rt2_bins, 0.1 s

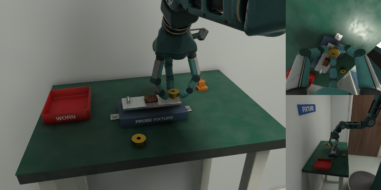R 388 256 59, 0 0 -100, -88 -48 0, 33, tips 0 -26 152, 21 12 152, -21 12 153. Base. Camera -102 129 326, 81 34 -48, 37 -93 -4

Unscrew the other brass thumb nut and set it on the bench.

0 128 128 128 128 128 127 186 128 128 128 128 128 128 128 128 128 128 128 128
